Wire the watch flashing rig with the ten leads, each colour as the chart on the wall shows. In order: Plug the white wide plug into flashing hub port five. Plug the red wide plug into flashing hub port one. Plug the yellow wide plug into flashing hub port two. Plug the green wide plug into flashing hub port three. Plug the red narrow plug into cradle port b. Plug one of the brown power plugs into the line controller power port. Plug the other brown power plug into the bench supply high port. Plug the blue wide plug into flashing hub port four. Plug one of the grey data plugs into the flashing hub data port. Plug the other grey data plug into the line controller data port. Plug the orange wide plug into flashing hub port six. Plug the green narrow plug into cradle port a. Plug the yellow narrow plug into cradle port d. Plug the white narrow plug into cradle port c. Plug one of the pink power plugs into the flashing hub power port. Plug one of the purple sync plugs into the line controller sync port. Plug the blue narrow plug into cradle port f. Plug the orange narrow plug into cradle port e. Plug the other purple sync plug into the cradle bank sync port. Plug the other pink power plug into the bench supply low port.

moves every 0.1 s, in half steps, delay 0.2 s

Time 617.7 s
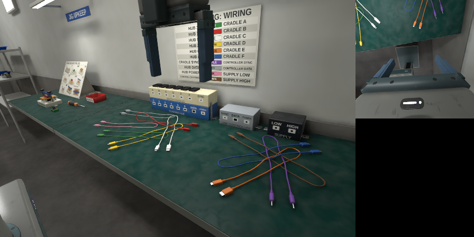C524 R500518332500600500572500430110e419446299

hold
R500506500
R500518500e500518500
R500536500e500536500
R500550500e500548500
R500556500e502546501
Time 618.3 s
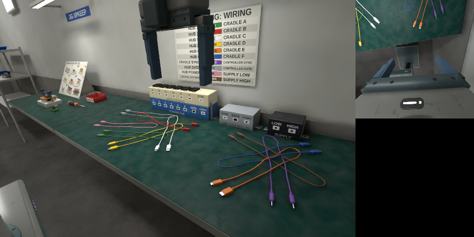C524 R500521332500600500572500430110e419447299

R500550500e500544500
R500544500e500544500
R500532500e498544499
R500520500e498534499
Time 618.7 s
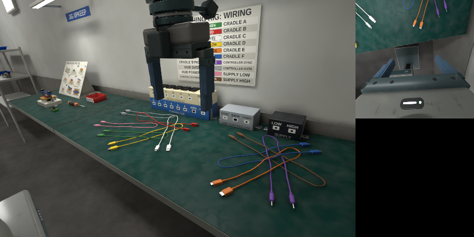C524 R500531332500600500572500430110e419456299

hold
hold
hold
hold
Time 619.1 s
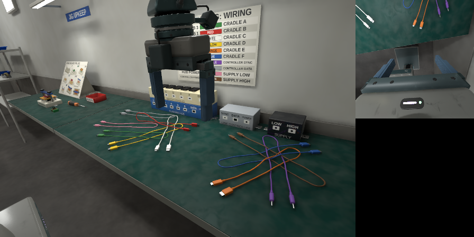C524 R500535332500600500572500430110e419463299

hold
B503500501
B512500504
B528500509
B544501514
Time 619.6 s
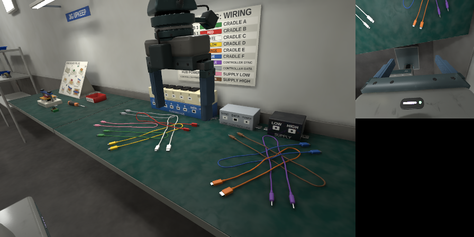C524 R500535332500600500572500430110e419463299

B555501518
B559501519
B558501517
B550501515
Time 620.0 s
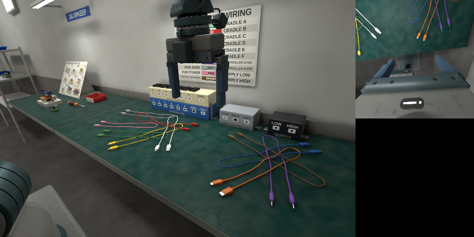C524 R510535350500600500574500433110e429463311

B536500511
B519500505
hold
hold
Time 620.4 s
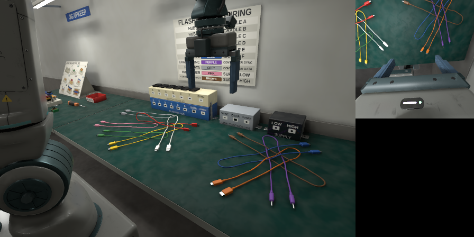C524 R520535368500600499577500436110e441463328

hold
hold
hold
hold
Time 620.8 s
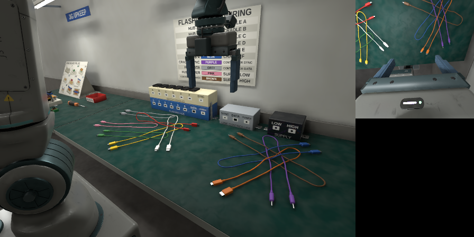C524 R520535368500600500577500436110e442463329

R488516512501510498460
R475532524504522497460
R467540531504540495460
R469538532506556492500
R470540530507564490500
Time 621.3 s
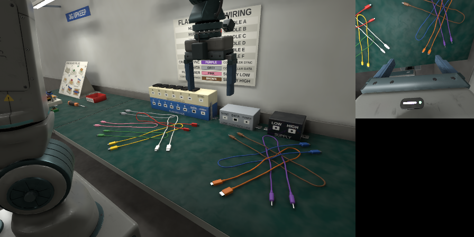C524 R518538370501600500572500431110e441463329

R470540530507568490460
R471538528505568489460
R471538528503570488467
R471540528503570488500
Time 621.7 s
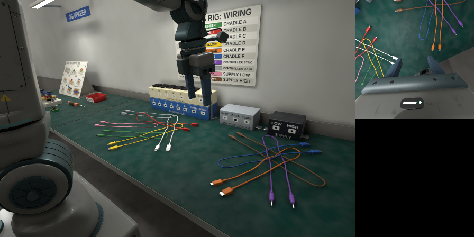C524 R512546376508600503538500407062e437462328

R471540528501570489500
R472540526499570488500
R470538526497570488500
R468538525496570489500
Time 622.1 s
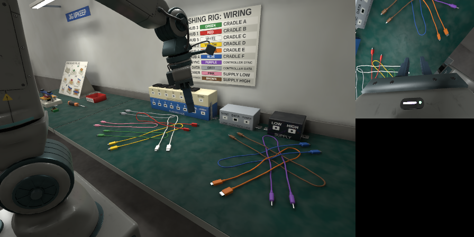C524 R506554382516599498490500400029e436462329

R468538525496568489500
R468540525494570490500
R466540524493570492500
R466540526493570492500
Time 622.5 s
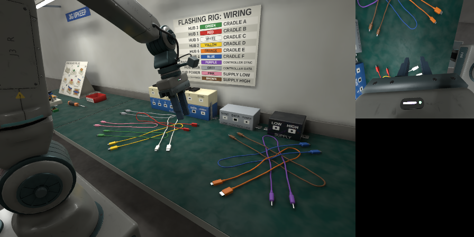C524 R500562387520597486446500416029e440463334

R466542524492570494500
R465542523489570495500
R467544522488570497500
R468544520488566497500
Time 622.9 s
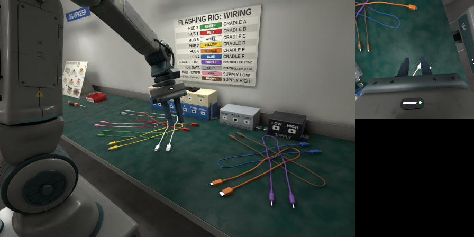C524 R493570392516595472413500451029e447466345

R471546519490562497500
R474552517494548499500
R481556513496532500500
R488550507497514501500
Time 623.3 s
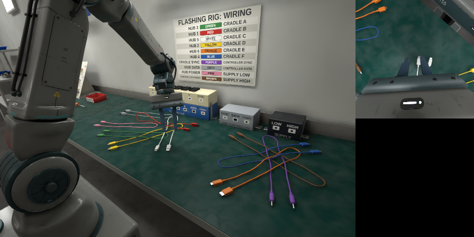C524 R487579397502592460400500495029e453472357

R496536505
R500522500
R501510498
R500504500
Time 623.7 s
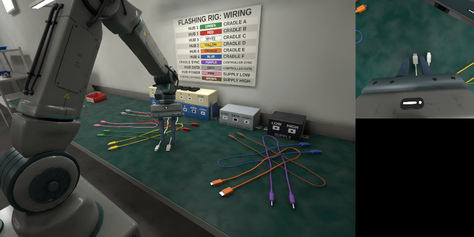C524 R484589399496590457400500510029e457477364

hold
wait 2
R500502500
R500506500500502500500
R499510502
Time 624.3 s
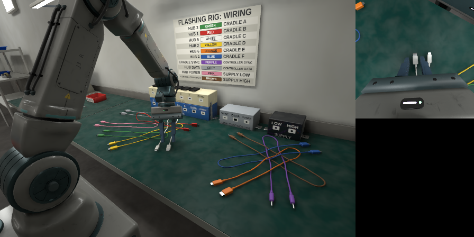C524 R484590399496591458400500510029e458477365

R499510502
R498510504
R498508504
R501510503
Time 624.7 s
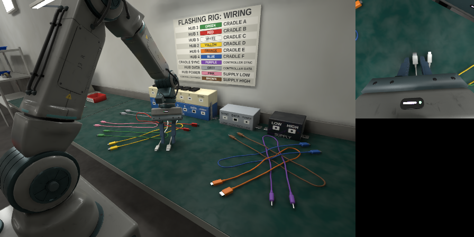C524 R484592399496591458401500511029e458478366

R502510501
R500512500
R498512499
R498514499
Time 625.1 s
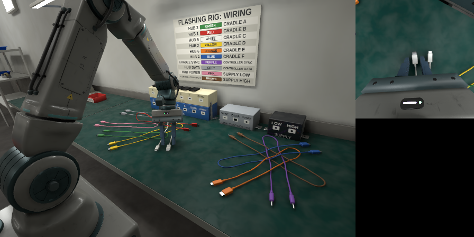C524 R484594399496591458401500511029e459479367

R500512500e497504510
R500512500e495504511
R500500500e503500499
hold
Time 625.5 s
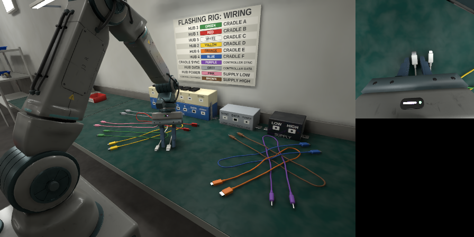C524 R484596399496590458401500511029e459480369

hold
hold
R500500500
hold
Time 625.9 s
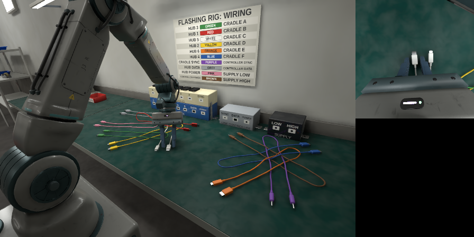C524 R484596399496591458401500510029e459480368

hold
hold
R500500500502500501471
hold
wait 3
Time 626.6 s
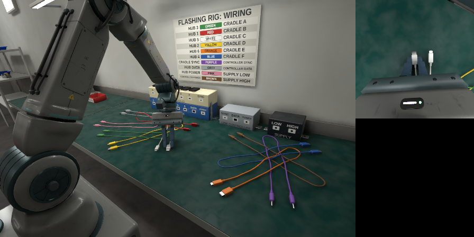C524 R484596399495591458401500510015e459479368

hold
R501474503
R499448506500496500500
R500438518500478500500
R500450531498460499500
R502464543498442499500
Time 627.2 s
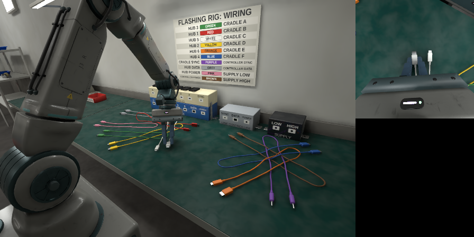C524 R484591400496591459400500510015e458478366

R501474549500434500500
R499482553500430500500
R502490556500430500500
R501494558501430498500
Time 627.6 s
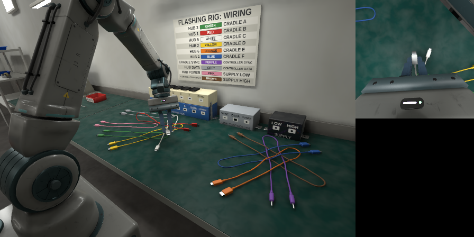C524 R484583407511591459403500474015e454476365

R501496558501430498500e495504506
R497498561501428498500e498504504
R497500561500430500500
R497502561500430500500
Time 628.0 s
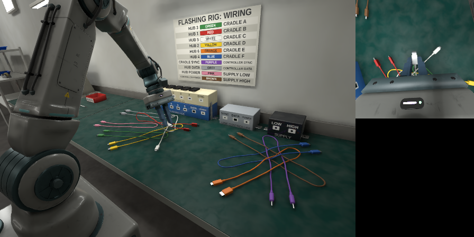C524 R484582419529591469427500432015e451476367

R497502561500430500500
R495500562500428500500
R495500562503430499500
R492500563503430499500
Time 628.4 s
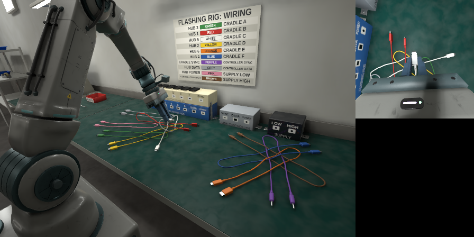C524 R484582431540591486468499405015e451477368

R492502563500430500500
R494502564500430500500
R495502562502430501500e529508499
R493502561502430501500e537510498
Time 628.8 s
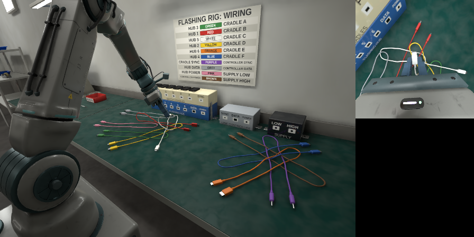C524 R482582444542590507517500401015e452477368

R496504560502432501500e541514502
R498508564501440498500e541524511
R505512564501452498500
R519522562500472500500
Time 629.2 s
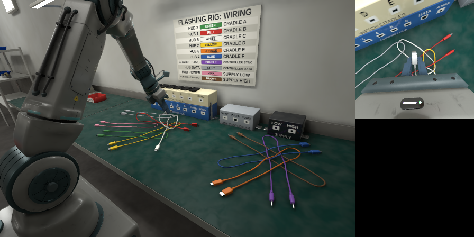C524 R481583457534591526561500421015e459479368

R530528557502488501500
R532524544
R523512531
R514502518
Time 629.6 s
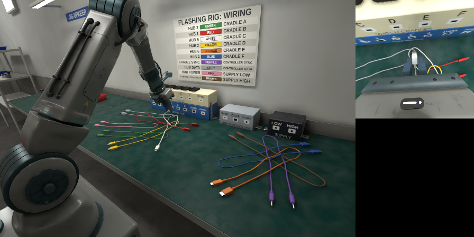C524 R485587469527591533577500437015e467487374

R507500508
hold
hold
hold
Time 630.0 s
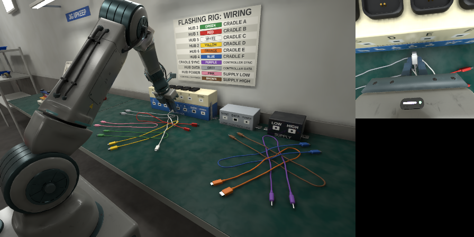C524 R488588473527590533578500437015e469491377

hold
hold
R499500502
R502502505
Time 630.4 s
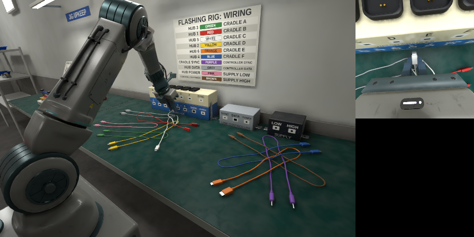C524 R488588473527590533578500437015e469491377

R506504512
R508502515
R510500516
R511500514
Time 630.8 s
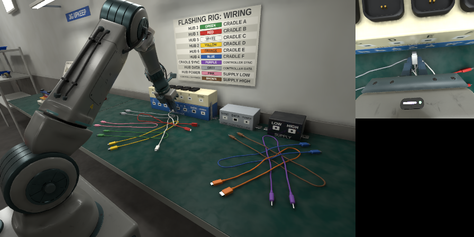C524 R489589474527590533578500437015e469492378

R513500515
R516500517503502499500
R519500520
R517500519504500497500
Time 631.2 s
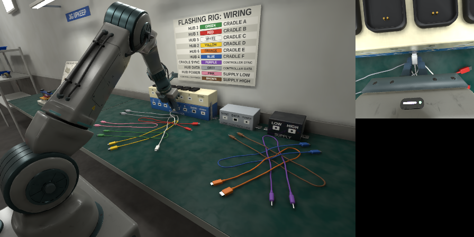C524 R490589477527591533578500437015e470494380

hold
R506500505
R501500498503500499500
R499500497
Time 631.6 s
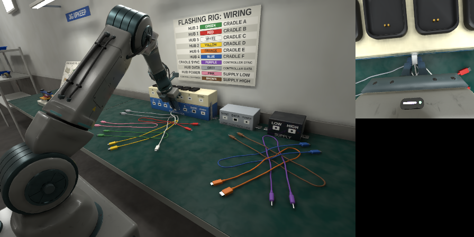C524 R491589478527591532577500437015e471496381

hold
hold
R502500496500500500514
hold
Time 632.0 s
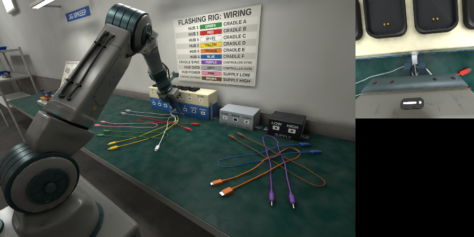C524 R491589478527590533578500437015e470495380

hold
hold
R497486492
R495464478
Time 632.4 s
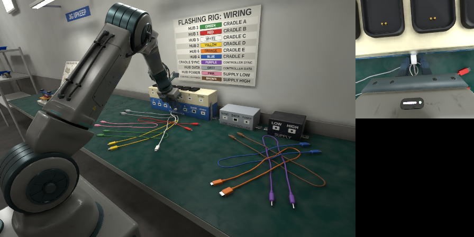C524 R491589478527590533578500437029e471494380

R503452461500508500500
R515460450500524500500e488464465
R531478444499542502500
R539488441499558502500
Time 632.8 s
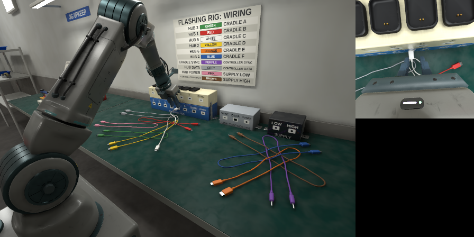C524 R491582472528590533575500434029e469490376

R540494439497570501500
R541496442498574499500
R541500442500574500500
R542504440500574500500
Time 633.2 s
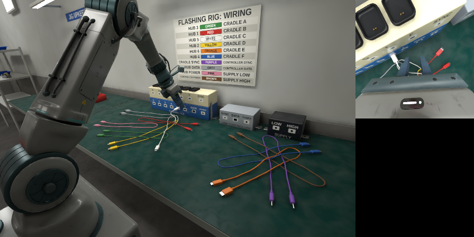C524 R499580460538591518542500409029e465485372

R542510440500574500500e503510512
R538516445498574499500
R535524450499566502500
R526534459499552502500
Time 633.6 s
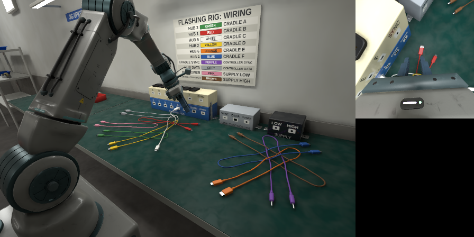C524 R507581449542591497492501400029e462485374

R518540471500534500500
R507540486
R502530496500504500500
R500518500
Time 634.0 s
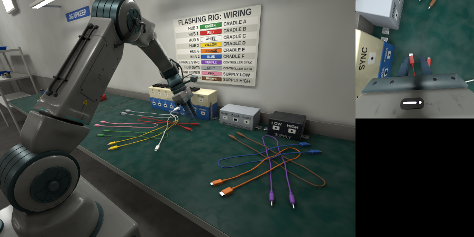C524 R512588441539591483460500408029e465489378

R500508500
hold
hold
hold
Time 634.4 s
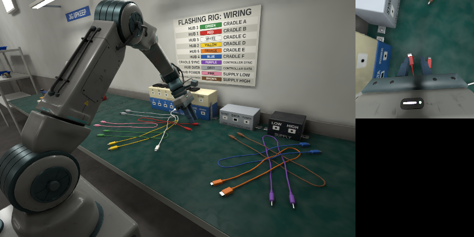C524 R512591441539591483460500409029e465491380

R501502503500498500500
R502506505499494497500
R503508508499492497500
R502508510499490497500
R504506511499492497500
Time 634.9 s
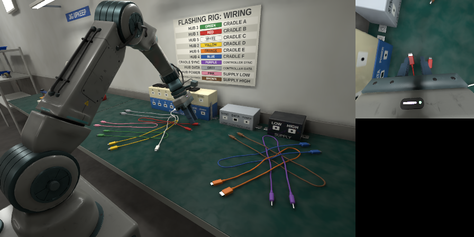C524 R512592442540590484462500408029e465491380

R502508510499492497500
R503508508498492499500
R501510503500494500500
R501512503
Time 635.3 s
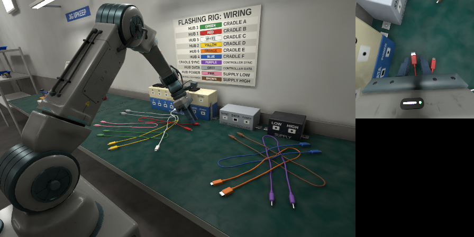C524 R512593444542590486467500405029e465492381

R500512500
R500512500
R501512498
R500512500
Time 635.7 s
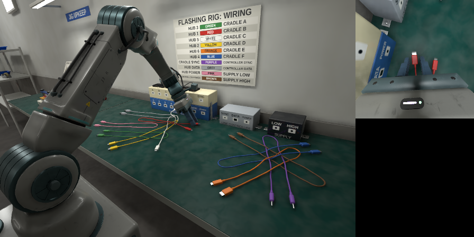C524 R512596444542590486469500405029e466493382

R500500500
hold
hold
hold
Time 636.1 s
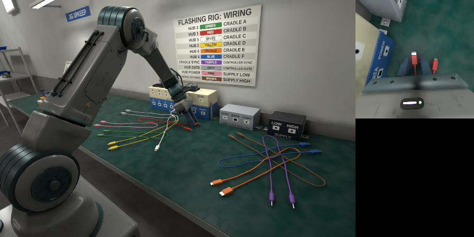C524 R512596444542590486469500405029e466494383

hold
hold
hold
R500500500500500500471
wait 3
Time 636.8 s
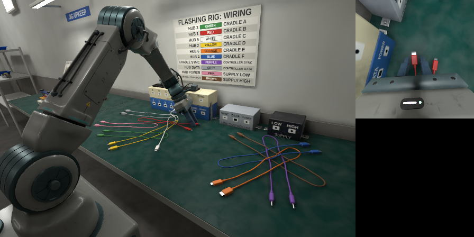C524 R512596444542590486469500405023e466493382

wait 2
R491478491
R480454486500498500500
R457434488500488500500
R437436501500478500500
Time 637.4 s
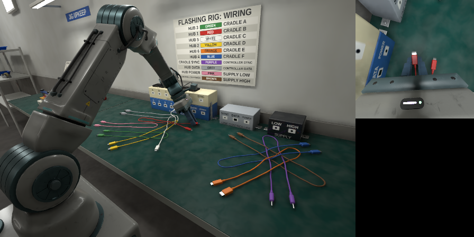C524 R511594443542590486469500405015e465493382

R416450522500466500500
R403468540500456500500
R399484553498452499500
R398494560500452500500e477496507
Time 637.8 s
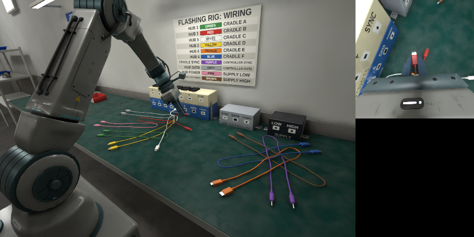C524 R498582445544590494487500401015e458484375

R397498562499450502500
R397500562499450502500
R396498563502450501500
R397500566502452501500
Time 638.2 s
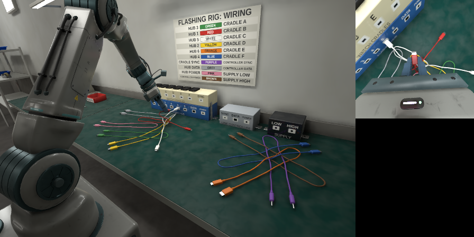C524 R478581457543590509521499402015e452482376

R403500569502452501500
R408502576500452500500
R419504585500452500500e500538542
R434506595500454500500
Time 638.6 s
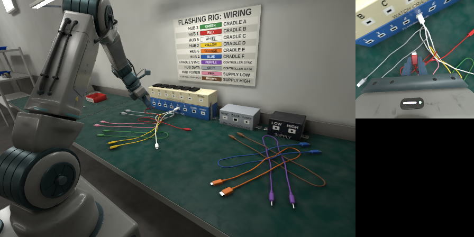C524 R457581471538590523552500415015e447484380

R461516599502462501500
R484524599502472501500
R511532583502486501500
R530530563
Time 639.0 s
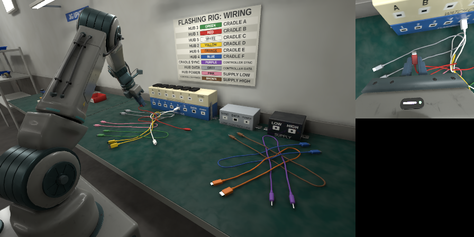C524 R446583490529590533575500434015e447493390

R532520540
R525510526
R515504516
R507500508
